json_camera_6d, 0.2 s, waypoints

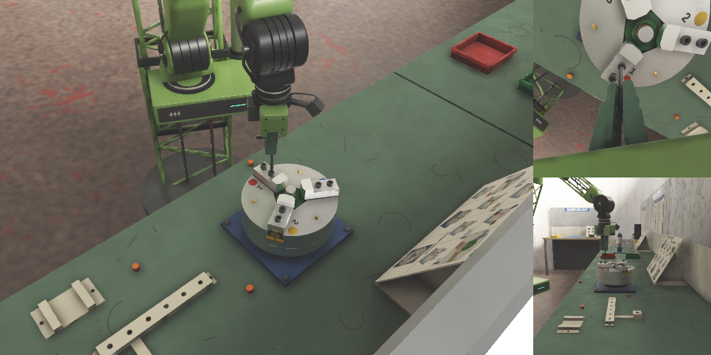R 8 -50 942, -2 69 72, 7 72 -69, 5. Base. Camera 838, 2 -70 -72
{"arm": {"position": [0.008, -0.050, 0.942], "rotation": [0.998, -0.032, 0.062, 0.066, 0.720, -0.691], "gripper": 0.005}, "base": [0.000, 0.000, 0.000]}

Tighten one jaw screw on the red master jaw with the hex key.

{"arm": {"position": [0.008, -0.050, 0.941], "rotation": [0.911, -0.282, 0.302, 0.413, 0.663, -0.625], "gripper": 0.000}, "base": [0.000, 0.000, 0.000]}
